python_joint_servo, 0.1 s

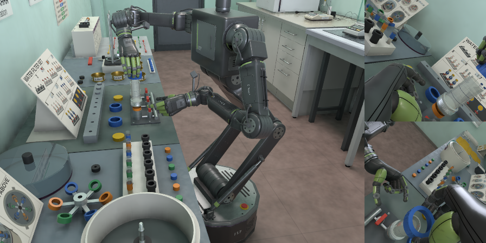R joints 92 40 -84 108 106 -62 -21, 412 -41 1002, 0 0 -100, 5 100 0, 52, tips 14 12 124, 21 80 126, 4 78 125, -12 72 121, -27 82 109. L joints 12 38 -77 132 -57 -71 162, 354 26 879, 62 -75 -22, -77 -64 0, 45, tips 15 -6 125, 15 -88 125, 6 -43 75, -10 -40 66, -21 -39 60. Torso joints 391. Base. Camera 747 1131 1409, -38 -80 -47, -90 43 1
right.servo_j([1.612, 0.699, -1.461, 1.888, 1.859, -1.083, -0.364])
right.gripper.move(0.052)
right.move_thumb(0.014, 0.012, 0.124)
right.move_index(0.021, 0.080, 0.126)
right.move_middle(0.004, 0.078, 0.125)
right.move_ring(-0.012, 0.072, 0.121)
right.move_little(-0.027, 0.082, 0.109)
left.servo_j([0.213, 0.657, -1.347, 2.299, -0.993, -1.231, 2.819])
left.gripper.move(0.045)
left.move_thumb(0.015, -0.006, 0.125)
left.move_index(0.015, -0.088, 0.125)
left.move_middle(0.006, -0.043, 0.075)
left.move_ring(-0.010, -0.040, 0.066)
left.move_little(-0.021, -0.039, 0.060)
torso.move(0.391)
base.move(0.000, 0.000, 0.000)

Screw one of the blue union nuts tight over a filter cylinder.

right.servo_j([1.548, 0.590, -1.384, 1.694, 2.053, -1.313, -0.860])
right.gripper.move(0.037)
right.move_thumb(0.015, 0.034, 0.121)
right.move_index(0.020, 0.066, 0.124)
right.move_middle(0.004, 0.069, 0.124)
left.servo_j([0.213, 0.658, -1.347, 2.299, -0.993, -1.231, 2.820])
left.gripper.move(0.046)
left.move_thumb(0.015, -0.005, 0.125)
left.move_middle(0.006, -0.044, 0.074)
left.move_ring(-0.010, -0.040, 0.067)
